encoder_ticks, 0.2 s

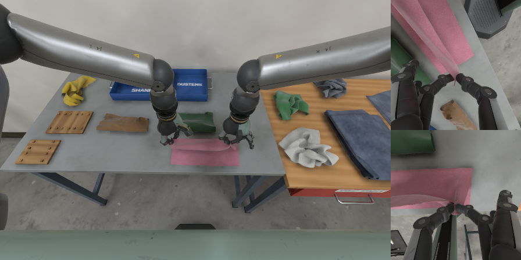R joints 107 28 -122 112 -63 5 -100, 472 -142 102, -1 -1 -100, 0 -100 1, 0, tips 0 -11 143, 23 88 141, 0 5 144, -23 78 145. L joints 107 20 -123 107 -60 8 137, 481 89 101, 0 -1 -100, -79 62 0, 0, tips 0 9 144, 23 -77 146, 0 -7 146, -23 -78 145. Torso joints 808. Base. Head 0 54. Camera 128 0 665, 58 0 -81, 0 -100 0
3267,2369,655,3322,1335,2110,915,0,0,-11,143,23,88,141,0,5,144,-23,78,145,3270,2272,651,3270,1370,2139,3607,0,0,9,144,23,-77,146,0,-7,146,-23,-78,145,808,0,0,2048,2048,2666

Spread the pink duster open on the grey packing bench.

3289,2366,666,3294,1320,2148,894,0,0,0,138,23,89,140,0,-11,136,-23,78,145,3289,2269,662,3239,1353,2177,3583,0,0,-2,139,23,-78,145,0,14,135,-23,-78,145,808,0,0,2048,2046,2666
